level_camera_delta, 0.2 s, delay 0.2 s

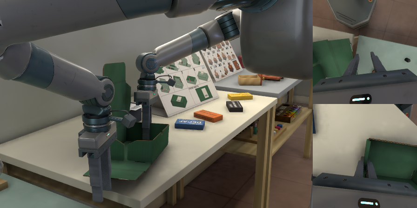R -42 472 1252, -3 99 -13, -23 -14 -96, 9. L -142 462 842, 1 100 1, -24 1 -97, 46. Base. Camera 1278, 0 27 96, 100 2 0

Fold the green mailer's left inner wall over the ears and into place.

R500504500500500499499 L513484557528499493500
